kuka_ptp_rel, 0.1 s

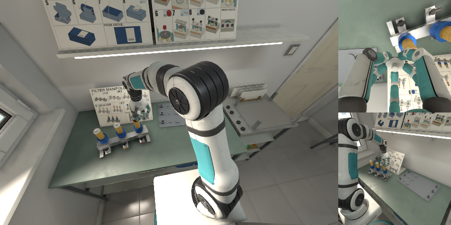R joints -29 22 99 -1 59 1, 528 258 226, 0 -1 -100, 88 48 0, 35, tips 0 -24 147, 24 -7 146, 15 21 147, -16 21 147, -24 -8 147. Torso joints 713. Base. Camera 19 174 817, 65 -12 -75, -18 -98 0

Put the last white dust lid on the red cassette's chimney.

PTP_REL {A1 -0.98, A2 0.47, A3 -0.63, A4 0.14, A5 -0.11, A6 -0.45}
GRIP(20.0)
